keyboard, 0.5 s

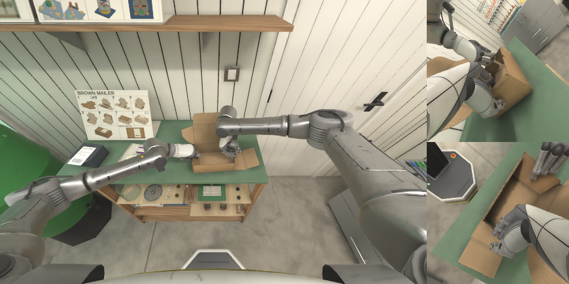R 123 611 471, 69 72 -1, -72 69 -3, 14, tips 16 35 134, 25 66 136, 7 66 135, -11 66 131. L -103 649 465, 21 92 34, -96 26 -11, 6, tips 17 -37 132, 19 -69 133, 7 -48 67, -11 -46 61. Base. Head 0 48. Camera 695, 0 74 67, 100 0 0

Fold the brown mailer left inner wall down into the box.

R> z4 L> d1 f3 k10 e2 j1 x5 thumb 0 1 1
